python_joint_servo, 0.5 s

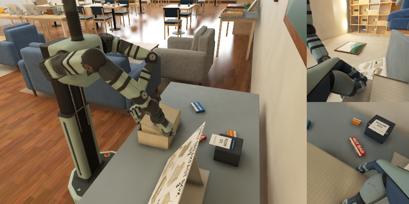R joints 112 12 19 82 0 -19 6, 560 -93 97, -39 43 -81, 91 3 -42, 81, tips 13 -9 103, 20 86 105, 5 87 105, -8 34 56. L joints 73 20 41 106 -57 18 -150, 423 -92 106, 64 -53 -56, 4 75 -66, 0, tips 12 -35 103, 20 -40 105, 5 -42 104, -9 -35 51. Torso joints 797. Base. Camera 854 -871 761, -35 78 -52, 92 38 -4
right.servo_j([1.960, 0.204, 0.340, 1.429, -0.005, -0.332, 0.113])
right.gripper.move(0.081)
right.move_thumb(0.013, -0.009, 0.103)
right.move_index(0.020, 0.086, 0.105)
right.move_middle(0.005, 0.087, 0.105)
right.move_ring(-0.008, 0.034, 0.056)
left.servo_j([1.277, 0.350, 0.718, 1.851, -0.999, 0.307, -2.611])
left.gripper.move(0.000)
left.move_thumb(0.012, -0.035, 0.103)
left.move_index(0.020, -0.040, 0.105)
left.move_middle(0.005, -0.042, 0.104)
left.move_ring(-0.009, -0.035, 0.051)
torso.move(0.797)
base.move(0.000, 0.000, 0.000)

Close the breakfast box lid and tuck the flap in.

right.servo_j([1.983, 0.185, 0.321, 1.507, 0.002, -0.196, 0.078])
right.gripper.move(0.079)
right.move_thumb(0.009, -0.006, 0.103)
right.move_index(0.020, 0.087, 0.105)
left.servo_j([1.268, 0.352, 0.710, 1.884, -1.018, 0.318, -2.647])
left.move_thumb(0.013, -0.038, 0.102)
left.move_ring(-0.009, -0.035, 0.050)
